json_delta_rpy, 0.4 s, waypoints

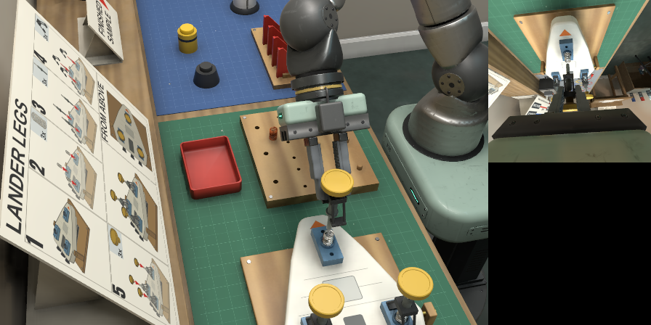R 408 306 191, -1 71 -71, -100 -1 1, 21. Camera 641 798 796, -15 -67 -72, -98 21 1

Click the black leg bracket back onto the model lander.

{"arm": {"position": {"x": -0.6, "y": 0.5, "z": -18.4}, "rotation": {"roll": 0.0, "pitch": -0.1, "yaw": -0.1}, "grip": 0.00}}
